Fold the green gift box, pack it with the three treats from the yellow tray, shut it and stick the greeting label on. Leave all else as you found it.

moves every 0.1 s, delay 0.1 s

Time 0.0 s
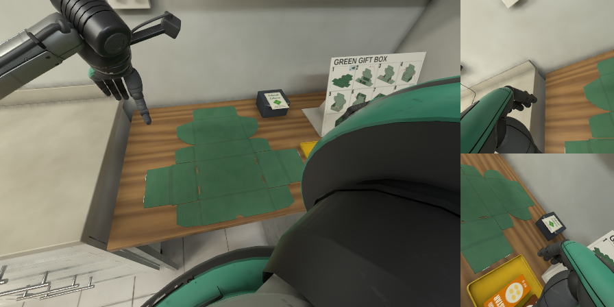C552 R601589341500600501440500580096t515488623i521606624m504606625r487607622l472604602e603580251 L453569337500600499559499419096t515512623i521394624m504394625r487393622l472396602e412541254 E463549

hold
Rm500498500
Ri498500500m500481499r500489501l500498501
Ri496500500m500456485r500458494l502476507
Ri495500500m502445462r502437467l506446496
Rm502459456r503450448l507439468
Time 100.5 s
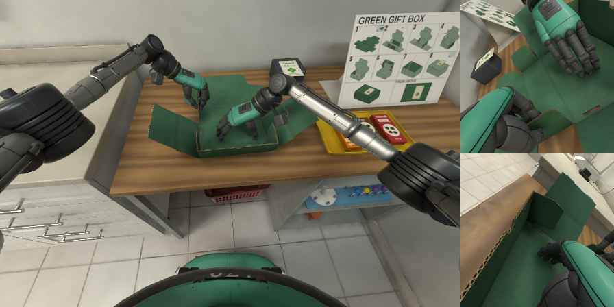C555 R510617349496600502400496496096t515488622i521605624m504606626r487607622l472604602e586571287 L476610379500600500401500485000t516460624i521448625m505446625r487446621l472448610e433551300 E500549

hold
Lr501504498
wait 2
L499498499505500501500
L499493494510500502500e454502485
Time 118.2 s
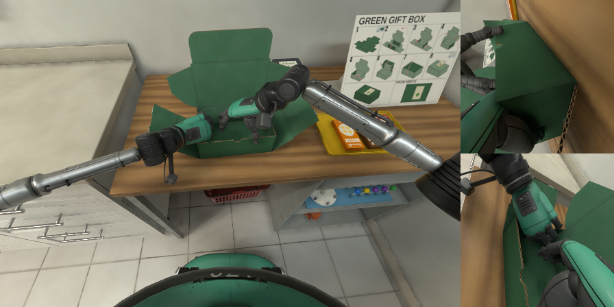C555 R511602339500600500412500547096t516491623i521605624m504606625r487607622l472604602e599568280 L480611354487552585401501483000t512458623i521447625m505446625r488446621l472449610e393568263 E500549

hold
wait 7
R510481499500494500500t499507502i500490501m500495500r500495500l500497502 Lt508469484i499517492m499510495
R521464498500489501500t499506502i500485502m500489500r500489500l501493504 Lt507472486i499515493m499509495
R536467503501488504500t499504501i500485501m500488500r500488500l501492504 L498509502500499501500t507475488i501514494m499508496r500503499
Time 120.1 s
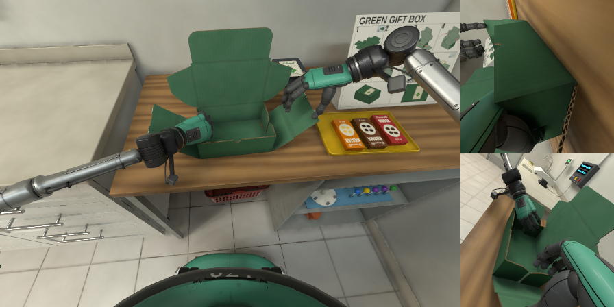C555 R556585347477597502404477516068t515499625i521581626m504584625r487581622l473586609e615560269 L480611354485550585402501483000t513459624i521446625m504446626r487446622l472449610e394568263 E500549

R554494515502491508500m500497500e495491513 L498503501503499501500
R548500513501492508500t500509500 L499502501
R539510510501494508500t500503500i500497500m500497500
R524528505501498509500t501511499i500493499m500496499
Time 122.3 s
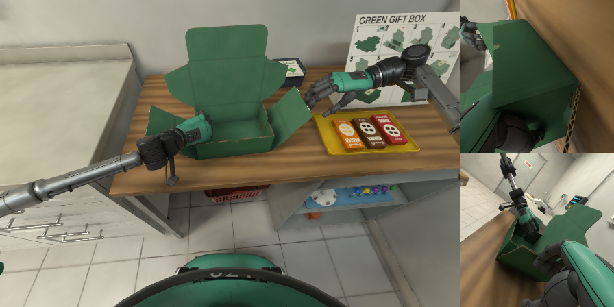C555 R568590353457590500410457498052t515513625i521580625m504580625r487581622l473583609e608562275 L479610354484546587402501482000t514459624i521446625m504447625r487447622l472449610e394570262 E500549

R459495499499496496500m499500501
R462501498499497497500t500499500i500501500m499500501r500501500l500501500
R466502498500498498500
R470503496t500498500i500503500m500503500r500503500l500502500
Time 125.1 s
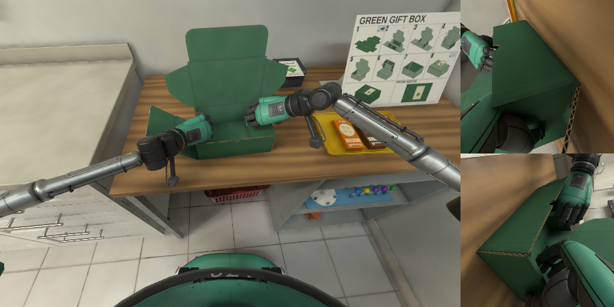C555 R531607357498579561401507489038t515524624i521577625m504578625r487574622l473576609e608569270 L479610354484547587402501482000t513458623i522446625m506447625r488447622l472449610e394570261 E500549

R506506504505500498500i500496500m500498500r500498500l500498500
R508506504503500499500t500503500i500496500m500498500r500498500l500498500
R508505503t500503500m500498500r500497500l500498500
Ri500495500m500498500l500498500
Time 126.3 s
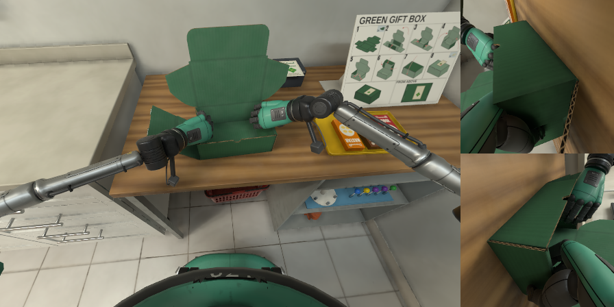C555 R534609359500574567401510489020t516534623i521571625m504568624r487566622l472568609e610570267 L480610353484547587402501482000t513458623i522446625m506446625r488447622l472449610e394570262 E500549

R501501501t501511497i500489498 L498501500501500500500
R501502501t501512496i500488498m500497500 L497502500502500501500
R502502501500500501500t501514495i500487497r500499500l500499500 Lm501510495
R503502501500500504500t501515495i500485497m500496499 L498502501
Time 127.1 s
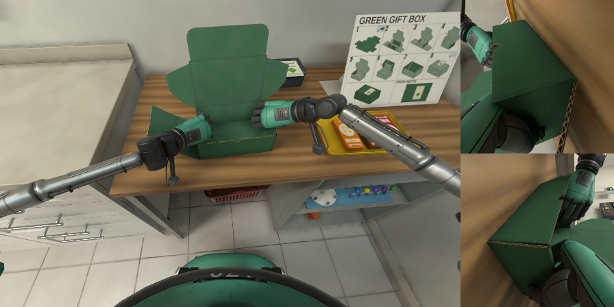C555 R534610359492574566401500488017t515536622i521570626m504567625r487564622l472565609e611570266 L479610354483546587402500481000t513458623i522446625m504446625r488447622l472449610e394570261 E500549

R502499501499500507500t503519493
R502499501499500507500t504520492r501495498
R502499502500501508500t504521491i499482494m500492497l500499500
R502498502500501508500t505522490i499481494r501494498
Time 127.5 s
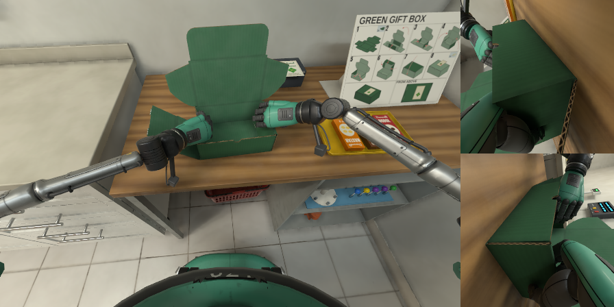C555 R534609359485574565401490488016t514537622i521569626m504567625r488565622l472564609e611571264 L479610354483546587402500481000t513458623i522446625m504446625r488447622l472449610e394570261 E500549

R502498501499500508500
R502498502499500508500t506524490m501491497
R501499501499501509500
R501498501499501509500t506525489r500492497l501497500
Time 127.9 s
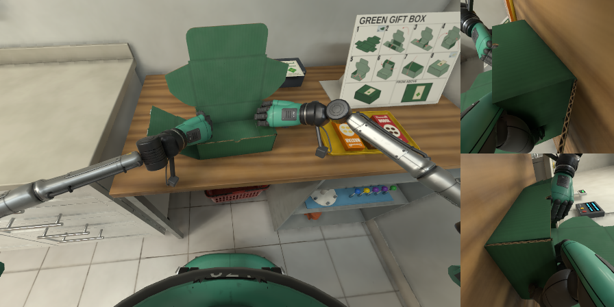C555 R535609359476573564403479488012t514538622i521565625m504566625r488565622l472565609e611573262 L479610354483546587402500481000t513458623i522446625m504446625r488447622l472449610e394570261 E500549

R501498501499501506500t506526488m500492497
R500498501500501503500t506527487
Rt507528486l500494499
Ri500487495
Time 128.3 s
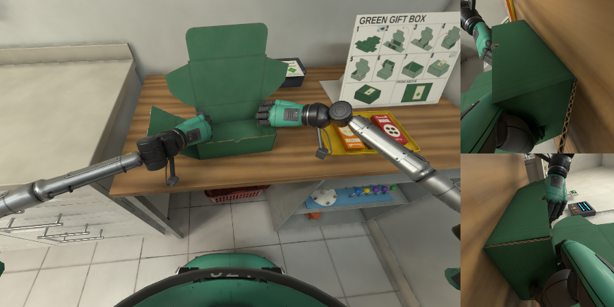C555 R535609359472572564404474488010t514538622i520562624m504564625r488566622l472567610e610575261 L479610354483546587402500481000t513458623i522446625m504446625r488447622l472449610e394570261 E500549

hold
R500499501
R500499501500501501500t505520492i499491497m500495498r500494498l500495499
R500500501500501496500t501506498i500498499m500499499r500498500l500499500
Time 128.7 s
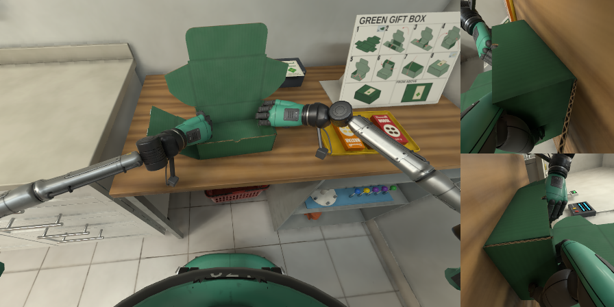C555 R535609359473572564404474488009t515538622i521562624m504564624r488566622l472567610e610575261 L479610354483546587402500481000t513458623i522446625m504446625r488447622l472449610e394570261 E500549

R499501500501501491500t500499500i500501500m500501500r500501500l500501500
R499501500501501489500t500499500i500501500m500501500r500502500l500502500
R498502500501500488500t500498500i500501500m500502500r500502500l500503500
R498503500501500487500t500498500i500501500r500502500
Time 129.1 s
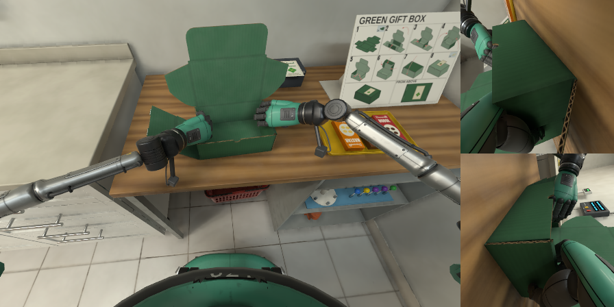C555 R535609359483574566401487488013t515537622i521565625m504566625r487567622l472568609e611572262 L479610354483546587402500481000t513458623i522446625m504446625r488447622l472449610e394570261 E500549

R498503500501500487500
R498502500501500487500m500499500e499492509
R499502500501500489500t501497502i500502501m500498501r500494499l500496500
R500500500501500496500t501498502m500496501r500493499l500495500
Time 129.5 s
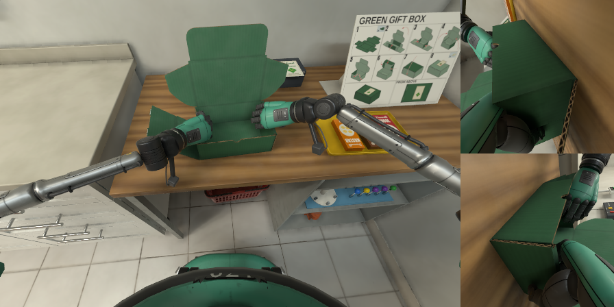C555 R534610359497574567401506488016t515535622i521567625m504567625r487568622l472570610e610570266 L479610354483546587402500481000t513458623i522446625m504446625r488447622l472449610e394570261 E500549

R501499500500500504500i500501500m500496500r500494499l500494500
R501498500499500507500t500502501m500499500r500495500l500494500
R502498501499500508500t500503500m500500499r500499500l500494500
R501498501499500508500t500504500r500500499l500494500
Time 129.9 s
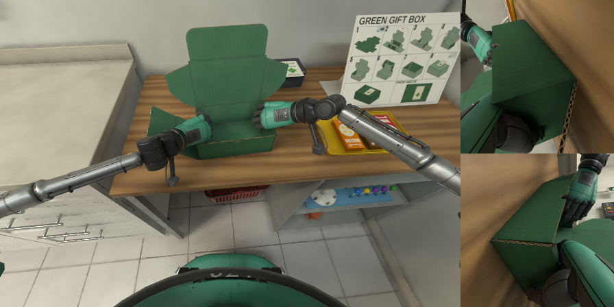C555 R534610359494574567401502488018t515534625i521568625m504565626r487562622l472562610e611569266 L479610354483546587402500481000t513458623i522446625m504446625r488447622l472449610e394570261 E500549

R502498501499500509500t500505500r500500499l500494500
R502498501499500509500l500499499
R502498501499500510500t500507497i500496499m500498499l500504499
R502498502499501510500t502521491i500489497m500495498r501497499l500503499
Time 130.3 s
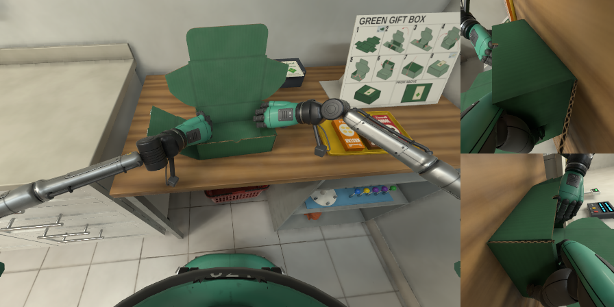C555 R535610359484574565401490488015t515536625i521568625m504565625r487564622l472562610e612570264 L479610354483546587402500481000t513458623i522446625m504446625r488447622l472449610e394570261 E500549

R501498502499501510500t504532483i499483495m500491497r501495498
R501498501499501510500t505533482i499485495m500490496l500495499
R501498501499501510500r500493498
Rt506532483
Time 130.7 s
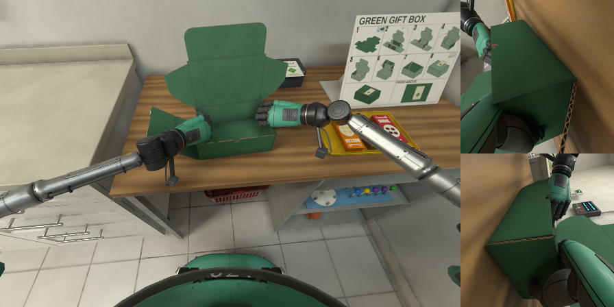C555 R535609359474572564404476488008t514539623i521562624m504564625r488566622l473568610e611573262 L479610354484546587402500481000t513458623i522446625m504446625r488447621l472449610e394570261 E500549

Ri500489496
R500498501500501502500m500492497l499492499
R500498501i500491497r501492497
hold
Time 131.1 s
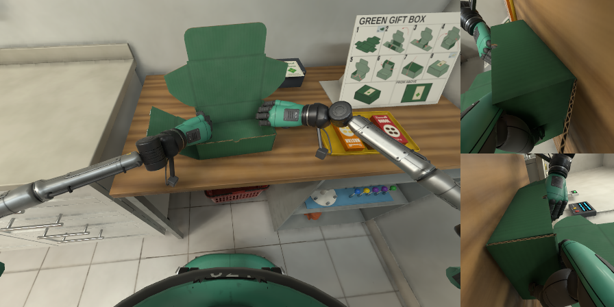C555 R535609359473572564404474488006t514540623i521560623m504563624r487566622l473569610e611574261 L479610354484546587402500481000t513458623i522446625m504446625r488447621l472449610e394570261 E500549

R500499501500501501500t504523490i499494498m500495498r500494498l500495499
R500500501501501497500t501507498i500499500m500499500r500499500l500498500 L500503500
R499500500501501492500t500499500i500501500m500501500r500501500l500501500
R499501500501501489500t500498500i500501500m500501500r500502500l500502500
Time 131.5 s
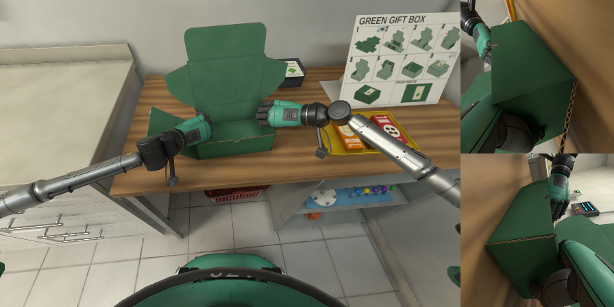C555 R535609359476572565403479488008t514539623i521561624m504563625r487566622l474569610e611574261 L479610354483546587402500481000t513458623i522446625m504446625r488447621l472449610e394570261 E500549

R498502500501500488500t500498500i500502500m500502500r500502500l500503500e503489509
R498503500501500487500t500498500i500502500m500503500r500503500l499503500
R498503500501500487500t500497500i500503500r500503500l499503500
R498502499502500487500m500501500r500501500l500501500
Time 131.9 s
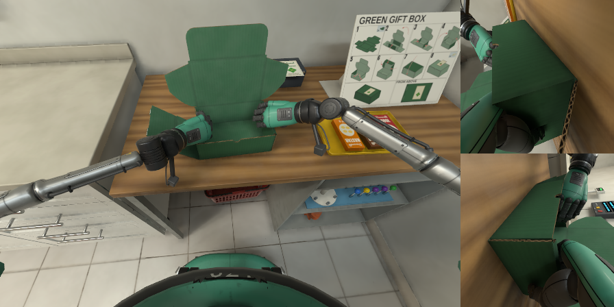C555 R535610359490574566401497488013t514537624i521563624m504566625r488569622l473572610e612569265 L479610354483546587402500481000t513458623i522446625m504446625r488447621l472449610e394570261 E500549

R498502499501500489500t501500501i500500501m500497501r500495500l499498499
R499500500500500497500m500496501
R500498501499500504500t501502501i500498501m500495500r500494500l499496500
R502498500499500507500t500504500i500496500m500494499r500494500l500495500
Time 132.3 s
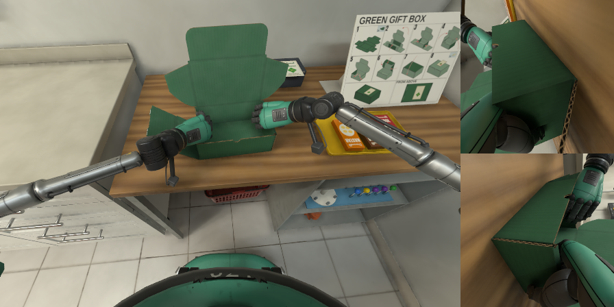C555 R535610359497574567401507488013t515536624i521564625m504564626r488565622l472571609e611568267 L479610354483546587402500481000t513458623i522446625m504446625r488447621l472449610e394570261 E500549

R501498500499500508500t500504500i500496500m500494500r500494500l500495500
R501498500499500508500t500504500i500495500m501500500r500494500l500495500
R501498501499500508500t501507497i500497499m501498499r500498499l500493500
R502499501499500509500t503522490i499491496m501494496r500495498l500493500
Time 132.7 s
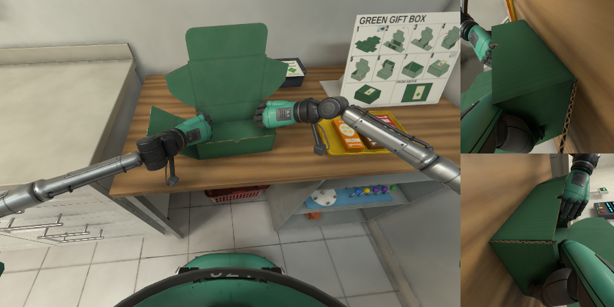C555 R535609359489574566401496488008t515537625i521561626m504562626r487561623l472565609e612569265 L479610354483546587402500481000t513458623i522446625m504446625r488447621l472449610e394570261 E500549

R502499501499501509500t505533482i499485493m500490495r501492497
R502498501499501510500t505535481i499484493m500489495r501492497l501497499
R501498501499501510500i499487495m500491496l501494499
R501498502499501510500
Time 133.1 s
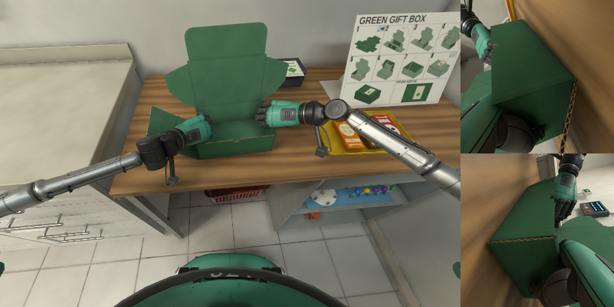C555 R535609359479573565402483488004t514540624i521557624m504560625r487562623l473565610e612571263 L479610354484546587402500481000t513458623i522446625m504446625r488447621l472449610e394570261 E500549

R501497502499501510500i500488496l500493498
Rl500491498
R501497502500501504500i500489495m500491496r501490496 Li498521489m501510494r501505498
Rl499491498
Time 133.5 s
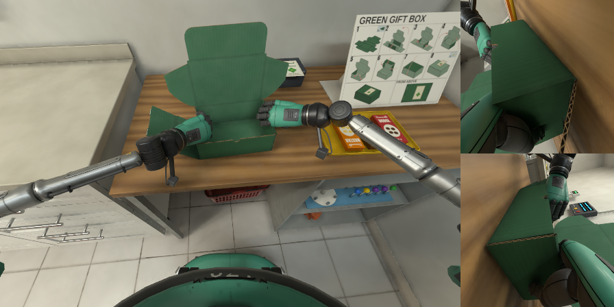C555 R535609359473572564404475488004t513539624i521557624m504560625r487563623l473568610e611573261 L479610354484546587402500481000t513458623i522446625m504446625r488447621l472449610e394570261 E500549

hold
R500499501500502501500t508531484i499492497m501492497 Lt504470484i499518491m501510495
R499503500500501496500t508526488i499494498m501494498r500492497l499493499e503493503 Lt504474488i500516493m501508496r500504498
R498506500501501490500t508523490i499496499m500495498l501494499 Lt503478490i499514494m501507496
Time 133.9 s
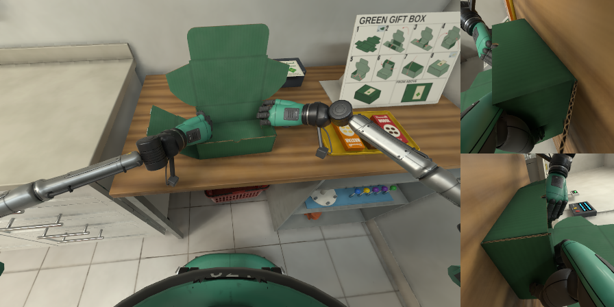C555 R535609360474572565404476488004t513540624i521557624m504560625r488563623l471565609e611573261 L479610354483546587402500481000t512458623i523447625m504446625r489446622l472449610e394570261 E500549

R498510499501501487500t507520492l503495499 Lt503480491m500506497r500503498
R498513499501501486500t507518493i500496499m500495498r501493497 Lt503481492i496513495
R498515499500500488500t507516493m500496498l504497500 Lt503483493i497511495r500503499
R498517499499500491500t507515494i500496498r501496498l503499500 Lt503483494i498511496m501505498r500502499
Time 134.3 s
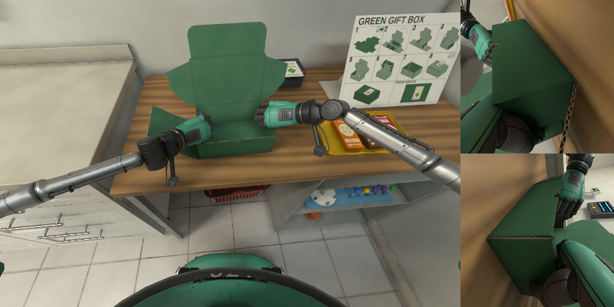C555 R535610360488573568401494488004t513540623i520559625m504560625r487561621l471562609e612569265 L479611354483547587402500481000t512459624i522447625m503446625r488446621l472449610e394570262 E500549

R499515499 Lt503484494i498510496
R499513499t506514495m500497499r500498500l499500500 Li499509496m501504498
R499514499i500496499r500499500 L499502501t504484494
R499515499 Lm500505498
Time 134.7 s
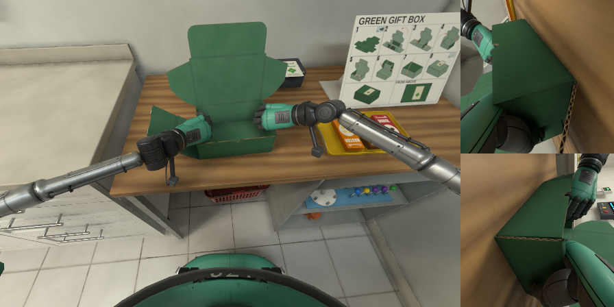C555 R535612360492573568401499488004t514540623i520559624m503560624r487560621l473561609e612568266 L479611354483547587402500481000t512460624i521447625m504446625r488446621l472449610e394570262 E500549

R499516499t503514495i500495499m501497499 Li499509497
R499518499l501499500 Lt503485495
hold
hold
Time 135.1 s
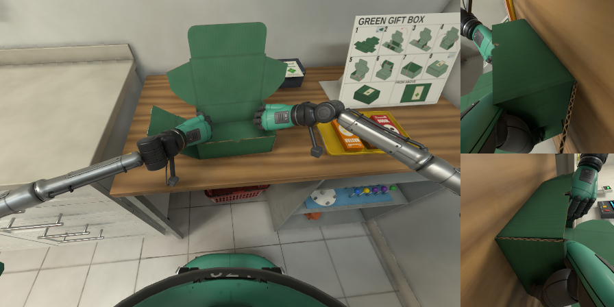C555 R535613360492574567401499489005t513540623i521559625m504560625r487560621l472561609e611569267 L479611354483547587402500481000t512460624i521447625m503446625r488446621l472449610e394570262 E500549

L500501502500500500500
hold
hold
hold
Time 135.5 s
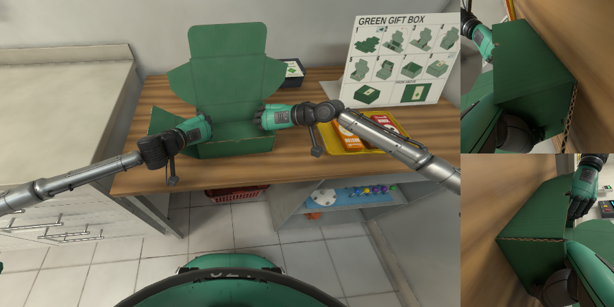C555 R535613360492575566401499489005t512540623i521559625m504560625r487560621l473560609e611569267 L479611354482548586402499480000t512460624i520447625m503446625r488446621l472449610e394570263 E500549

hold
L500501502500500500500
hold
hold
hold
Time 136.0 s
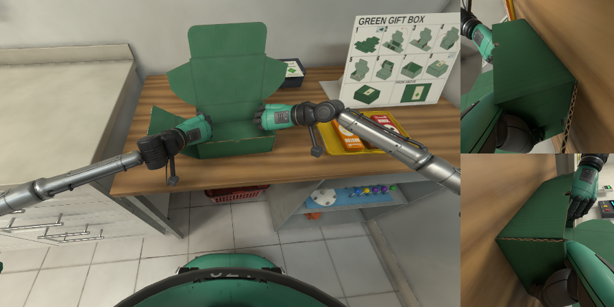C555 R535613360492575566401499489005t512540623i521559625m504560625r487560621l473560609e611569267 L479611354482548586402499480000t512460624i520447625m503446625r488446621l472449610e394570263 E500549

R500514499t503509497i500497499m500498499r500499500 L500501502502501500500t502490497i500505498m500503499r500501500
R500512499t501502500i500499500m500499500r500499500 L500501501503501500500t500498500i500501500m500501500r500501500
R499510500t500499500i500501500m500501500r500501500l500501500 L499501501503501500500t500501500i500499500m500499500r500499500l500499500
R500507500t500499500i500502500m500502500r500502500l500502500 Lt500501500i500499500m500498500r500498500l500498500
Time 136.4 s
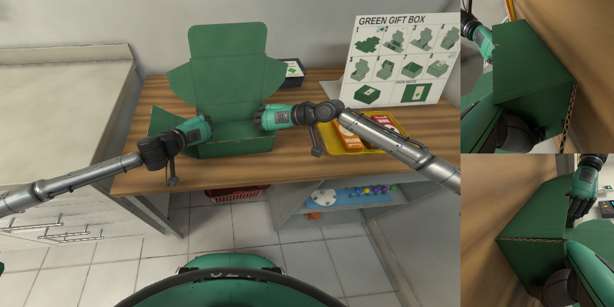C555 R535613360492575566401499489006t512538624i521560625m504560625r487560621l473560609e611569267 L479610354483546587402500481000t512461625i521446626m503446626r488446622l472449610e394570262 E500549

R500505501t500499500i500502500m500503500r500503500l500503500 L499501501t500501499i500498499m500498499r500497500l500497500
R500503501t500498500i500503500m500503500r500503500l500503500 L499500501t500502500i500497500m500497500r500497500l500497500
R500500501t501490500i500507500m500507500r500507500l500508500 Lt500507500i500493500m500494500r500493500l500492500
R500499501500500499500t502484500i500513500m500512500r500511500l500511500 L499499501500501500500t501512500i500488500m500489500r500489500l500483500
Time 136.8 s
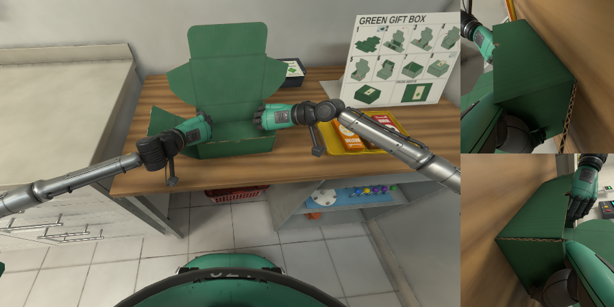C555 R535613360492575566401500489012t512536624i521563625m504563625r487564621l473564609e611568267 L479610353483546587402500481005t512463624i521443625m503443625r488442622l472446609e394570261 E500549

R500498500493500498500t502481501i500517501m500516501r500512500l500514500 L498493499494501498500t502512500i500488500m501488500r500488500
R499498499486500497500t502481501i500518501m500517501r500513501l500516500 L497487498488500497500l501491500
R498497499482501496500t501481500i500518500m500518500r500516501l500516500 L497483498484500497500l500495500
R498498498481501495500m500512500r500514500l500511499 L496484498482500497500t501501500m500499500
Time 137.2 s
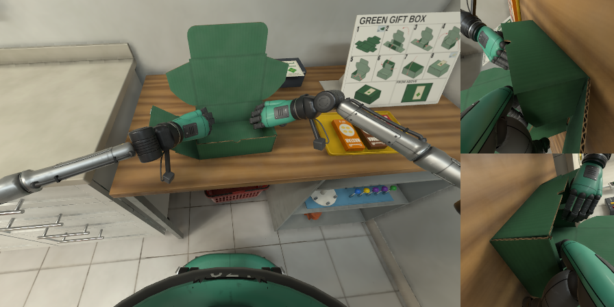C555 R535612359495583555401501489054t514514625i521583626m504583626r487579622l472583610e610567269 L478607352484556581402500481030t514476624i521431625m504431625r488430622l473430610e392565263 E500549

R499498498481501495500i500505500m500505500 L497484497482500496500
R500498499481501495500l500503499 L497484497482500496500
R499498499481501495500l500502500 L497484498482500496500
R499498499481501495500 L496484498482500496500
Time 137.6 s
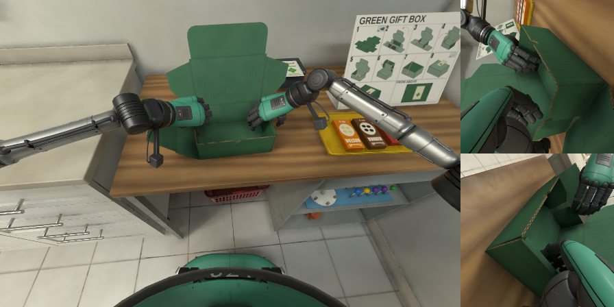C555 R535612357502596530401505489072t515504624i521591626m504591626r487591622l472591608e603565278 L476601351488576564402500481031t515476624i521430626m504430625r488429622l472428610e390554268 E500549

R499499499482501496500l500501500 L492485496483501496500
R499500499485501497500 L487485494483501494500
R499501499489501497500 L477485491484502492500
R500501500493500498500 L467485488485503489500
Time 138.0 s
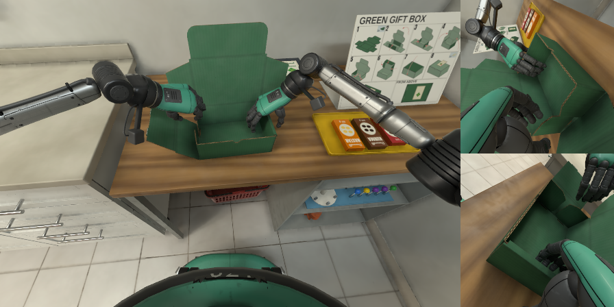C555 R535612356507600506401508489072t515503624i521591626m504591626r487591622l472593608e595563286 L472595348495590544402503483031t515476624i521430626m504430625r488429622l472428610e389548269 E500549

R500502500497500499500 L457486484486503487500
R500503499 L452487482487504486500
R500503499 L449487482487504485500
R500503500 L450487483487504485500
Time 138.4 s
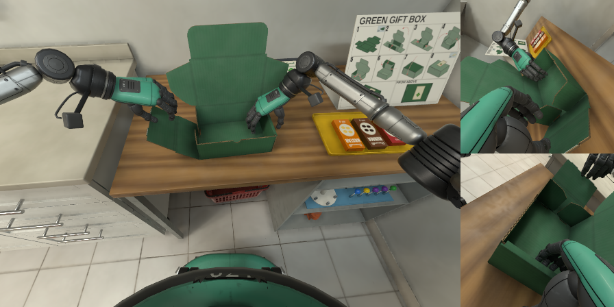C555 R535613356509600501401509489072t515503624i521591626m504591626r487591622l472593608e592562288 L455589341514596525403518486031t515476624i521430626m504430625r488429622l472428610e382544258 E500549

R500504501 L452491484487504485500
R501507500 L457499485489503486500
R500511500 L471519490493501487500
R500513500 L488535495497499488500t500502500i500498500m500498500r500499500l500498500
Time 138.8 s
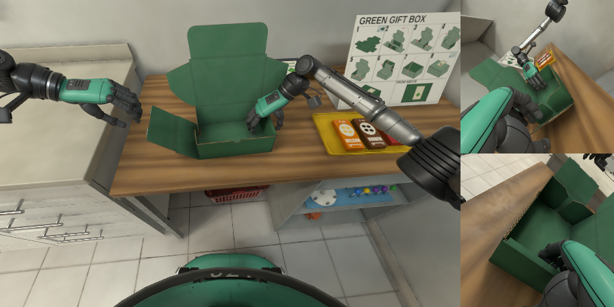C555 R535616356508600501401509489072t515503624i521591626m504591626r487591622l472593608e592563288 L437586334536593510408537487031t515476624i521430626m504430625r488429622l472428610e378542249 E500549

R501512500m500501500 L508533500499498492500e503510505
R501513500 L524518504t500502500m500498500r500498500e503506508
L533497507499500502500t500507500i500493500m500493500r500493500l500493500
Rm499503500 L535482508499500504500r500493500
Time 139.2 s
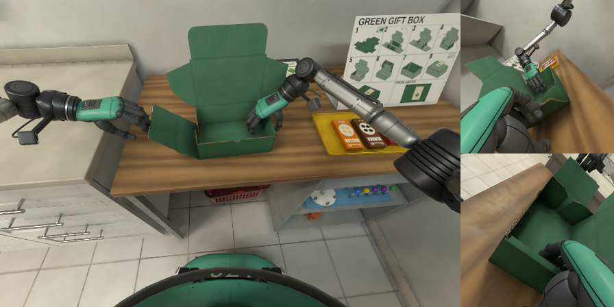C555 R534616357506600502401506489070t515503624i521589626m504589625r487591622l472593608e591564288 L442596335544589509412545484033t515478624i521429625m504430624r488428622l472426610e379545251 E500549

Ri500502499 L540482510498500505500i500492500m500490501
Ri500503499 L542485511498500505500t500501500i500499500m500495501r500499500l501500499
Rm500503501 L541493510499500504500t500503500i500497500m499494501r500497500l500497499
L537499509i500499500l500497500
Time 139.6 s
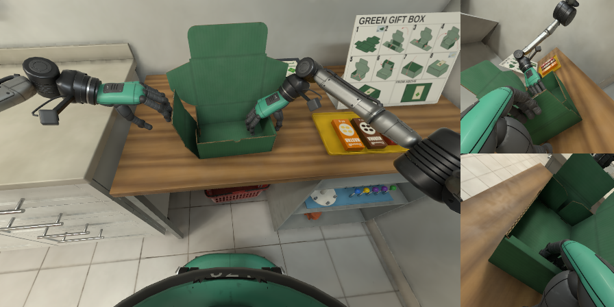C555 R534616357505600502401505489071t515503624i521590625m504590624r487591622l472593608e591564288 L457588338539592507410540484047t515484624i521422625m504421625r488422622l473420609e381546257 E500549

R502512499i500503501 L533502507500499502500t500504500i500497500m500495500r500497500l500496500e509502517
L530503506m500496500r500498500
L528506506t500503500i500497500m500495499r500497500l500497500
L526510506t500503500i500497500
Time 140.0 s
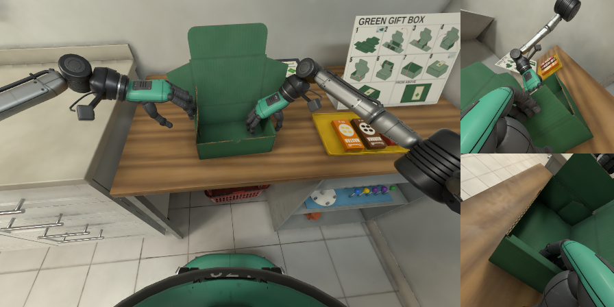C555 R534616357505600502401505489072t515503624i521590625m504591625r487591622l472593608e591564288 L471589340537593508409538484055t515488624i521419625m504416626r488418622l472416609e385548264 E500549

Ri500503500 L523513506i500497500m500495500r500497500l500498500
Rm499502502 L520516505499500501500m500497500
L515517504499500502500i500496500
Ri500504500 L511516503499500503500i500496500
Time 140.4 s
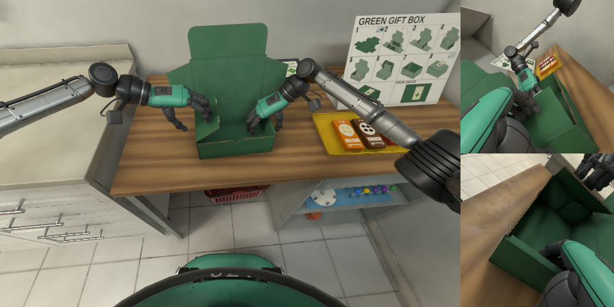C555 R534616357505600502401505489072t515503624i521590625m504591625r487591622l472593608e591564288 L480595342536593507408537483060t515490624i521418625m504412625r488415622l472413609e390551270 E500549

L508515503499500504500i500495500m500502500
L507514503500500504500m500503500
L505509503500500503500m500503500
L502505502i501500500m500502501
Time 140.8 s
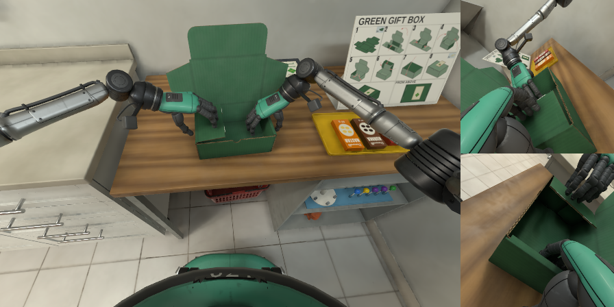C555 R534616357505600502401505489072t515503624i521590626m504591625r487591622l472593608e591564288 L484600342531595507407532483061t515490624i521413625m504414625r488415622l472413609e393553273 E500549

Ri500505499 Li500502500
hold
hold
L500505505506498505500t500499500i500502500m500502500r500502500l500501500e498493501
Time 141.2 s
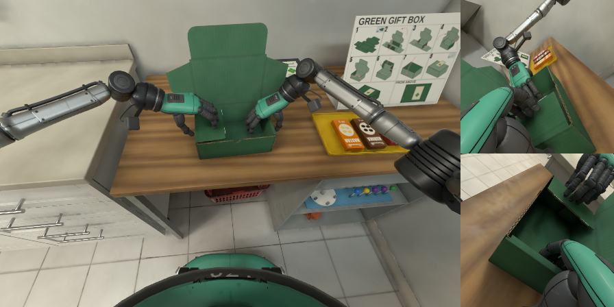C555 R534616357505600502401505489073t515503624i521593625m504590625r487591622l472593608e591564288 L484601342531595506407531483060t515490624i521415625m504415626r488415622l472413609e393553274 E500549

R502512500m500503502 L501510508512496510500t501496500m500502500
Ri501500500 L501512509514496513500t501491500i500504500m500503500
Ri501499500m500504502 L501512509515496513500t501485498i500508499m500505499r500505500l500505500
Ri500498501 L501510509515497512500t502475495i499515498m500508498r500506500l500506500
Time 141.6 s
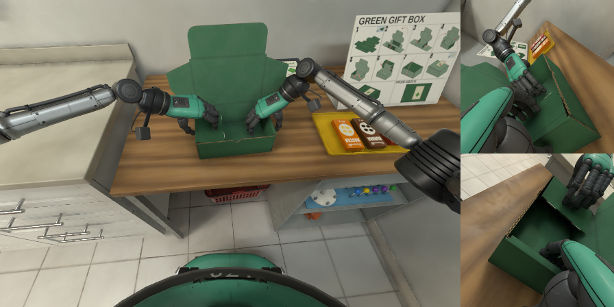C555 R534616357505600502401505489073t515503624i521594625m504590625r487591622l472593608e591564288 L483604345516596523404521483052t515485624i521417625m504417626r488417622l472415609e392550274 E500549

L500509508515498512500t501476495i499515499m500508499l500505500
Ri500497501 L500509508515498513500t500477495i500513499m500507499r500503500l500503500
Rm499506502 L501509508514499513500t499478495i500511499m500506500r500506500l500505500
L502508508513499512500t500480494i500510498l500505500
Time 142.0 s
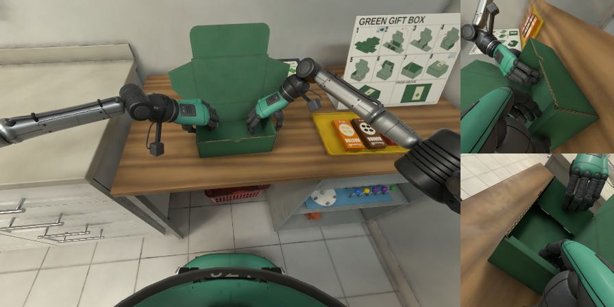C555 R534616357505600502401506489072t515503624i521592625m504588625r487591622l472593608e591564288 L482607348498590544402507483032t516474623i521428625m504427624r488423622l472421609e393548275 E500549

Ri501498500m500508502 L501509507512500511500t501477493i500513497m500506499r500507500l500507500
Ri501497500m500509502 L500509507511500511500t501479494i500511498m500506499r500506500l500506500
Rm500510502 L499508507510501510500t502479494
Rm500511501 L498507506508501507500t503479492i499508498m500503499
